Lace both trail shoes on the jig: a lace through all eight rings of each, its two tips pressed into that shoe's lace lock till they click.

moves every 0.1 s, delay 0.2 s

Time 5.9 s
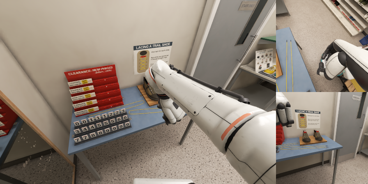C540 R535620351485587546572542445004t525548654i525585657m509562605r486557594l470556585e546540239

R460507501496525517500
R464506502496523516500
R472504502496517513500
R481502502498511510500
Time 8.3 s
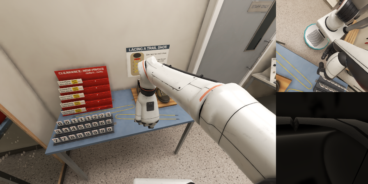C540 R511625350482586549517551416004t525548654i525585657m509562605r486557594l470555585e546538250

B530436523
B530436523
B529436523
B529438523
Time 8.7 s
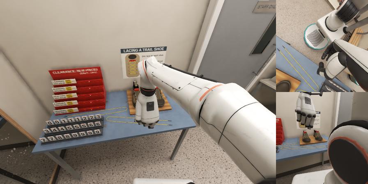C540 R511624350482586549517551416004t525548654i525585657m509562605r486557594l470555585e547538251

B529439522
B527441521
B526444520
B524448519
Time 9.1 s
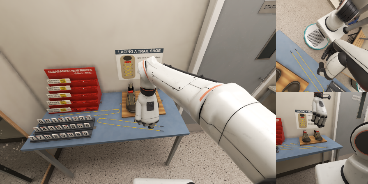C540 R511624350482586548517551416004t525548654i525585657m509562605r486557594l470555585e547538250

B521453517
B519458515
B517462514
B515467512
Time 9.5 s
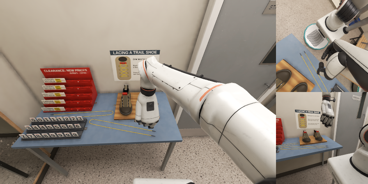C540 R511625350481586548517551416004t525548654i525585657m509562605r486557594l470555585e545538250

B513473510
B510479507
B507485505
B504491503
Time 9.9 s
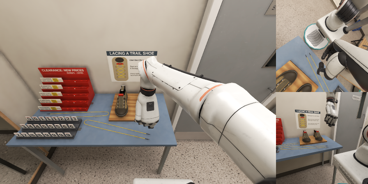C540 R511625350481586548517551416004t525548654i525585657m509562605r486557594l470555585e544538249

hold
hold
hold
R501502500
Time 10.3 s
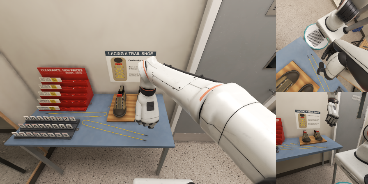C540 R511625350481586548517551416004t525548654i525585657m509562605r486557594l470555585e543538249

R501506500e500507500
R501512500e500514500
R501518499e500519500
R501522500e500520500
